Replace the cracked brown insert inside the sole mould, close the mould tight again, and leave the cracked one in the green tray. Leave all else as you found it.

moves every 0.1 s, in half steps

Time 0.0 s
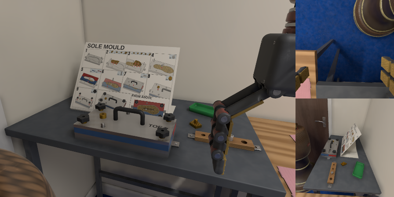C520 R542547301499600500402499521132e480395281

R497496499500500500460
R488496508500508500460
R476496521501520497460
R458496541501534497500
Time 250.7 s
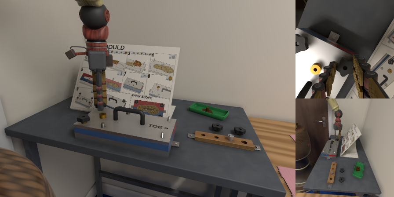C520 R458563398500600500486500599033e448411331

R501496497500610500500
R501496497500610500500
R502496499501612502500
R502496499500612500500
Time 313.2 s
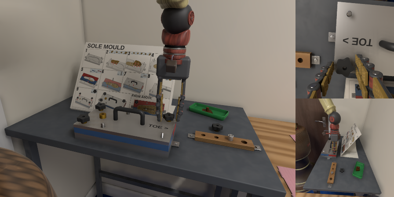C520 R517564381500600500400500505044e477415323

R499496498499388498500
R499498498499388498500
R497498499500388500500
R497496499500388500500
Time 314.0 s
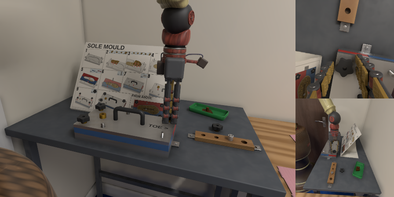C520 R517563381500600500506500400044e477415323

R497498499500396500500
R498498497500436500500
R498496497500478500500
hold
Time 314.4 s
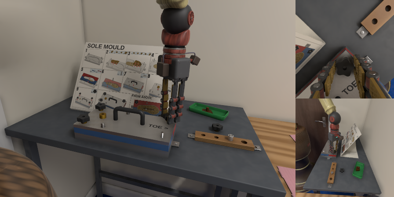C520 R517564381500600500553500415035e477415323

R499496498500500500500
hold
hold
hold
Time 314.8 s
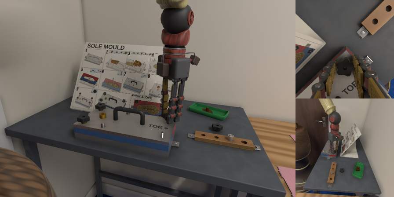C520 R517564381500600500553500415033e477415323

hold
R501494497
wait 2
R501494497502544499500
R501496497502588499500
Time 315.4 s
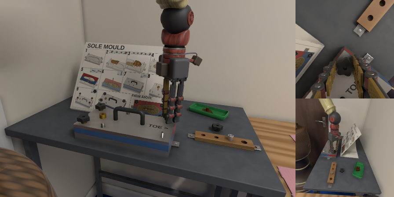C520 R517564381500600500533500406033e477415323

R501496497500604500500
R501496497500606500500
R501496497500606500500
R501496497501606502500
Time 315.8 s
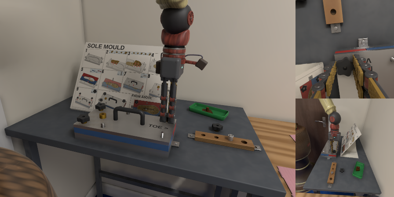C520 R517564381500600500467500406033e477415323

R501496497501606502500
R501496497500608500500
R499496496500606500500
R499496496500606500500
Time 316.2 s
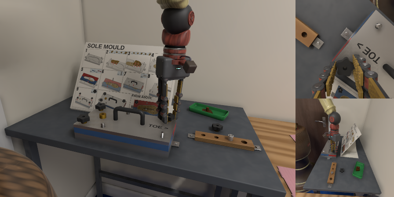C520 R517564381500600500410500457033e477415323

R499496498500606500500
R499496498500606500500
R499496498500606500500
R499494498500606500500
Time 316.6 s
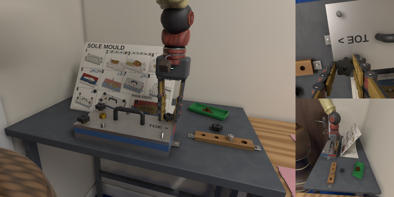C520 R517564381500600500406500534033e477415323

R499494498500606500500
R499496498500606500500
R499496498501604502500
R499496498501604502500
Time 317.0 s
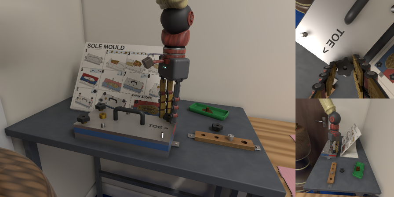C520 R517564381500600500458500591033e477415323

R499496498500606500500
R499496498502606499500
R499496498502606499500
R499496498503602501500
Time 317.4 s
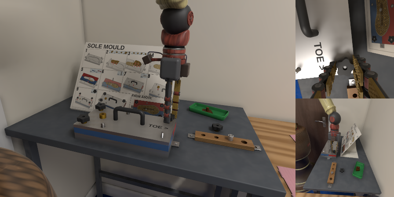C520 R517564381500600499544501590033e477415324

R499496498503592501500
R499494498502580499500
R499494498502574499500
R501494497502568499500
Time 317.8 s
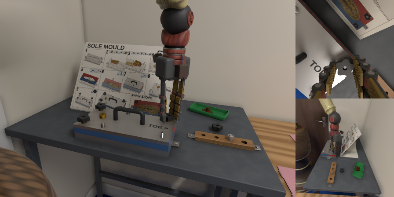C520 R517564381500600500586500551033e477415323

R501494497500542500500
R502494496500516500500
hold
R501496494
R499496498500500500500
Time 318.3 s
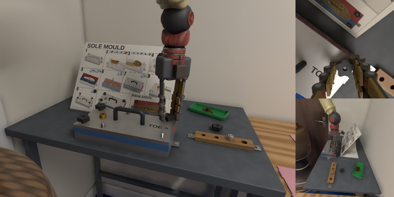C520 R517564381499600500592500540033e477415323

hold
hold
hold
R499496498
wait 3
R499496498500500500511
R501496497500498500500
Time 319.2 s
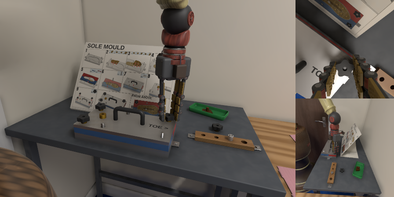C520 R517564381499600500592500540033e477415323

R501496494499496498500
hold
R498496497
hold
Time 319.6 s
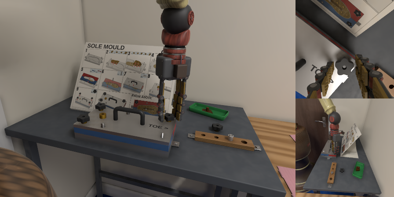C520 R517564381500600500591500542044e477415323

hold
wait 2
R499478498
R499460498500498500500
R502456499500484500500
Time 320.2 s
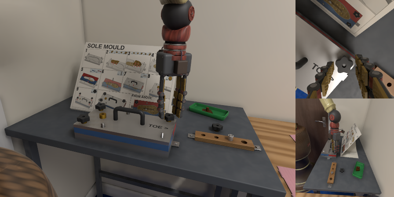C520 R517560381500600500591500542044e476412322

R509468499500466500500
R528480505500438500500
R547492512500414500500
R562500513499398498500
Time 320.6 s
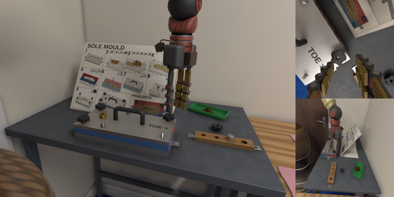C520 R521556382500600500571500570044e478412321

R571506512499392498500
R572510514500390500500
R569516513500390500500
R568520514501390497500
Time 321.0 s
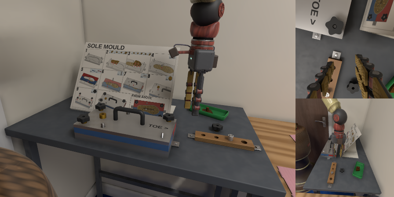C520 R538559386499600500489500599044e487419325

R567522513501390497500
R565524514501390497500
R564522512502394499500
R556518510502408499500
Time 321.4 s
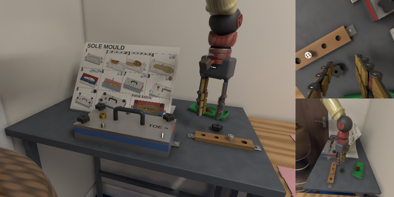C520 R551564389499600499426500567044e497429329

R546514507501426497500
R531510506501446497500
R518504505501464497500
R507500500502482499500
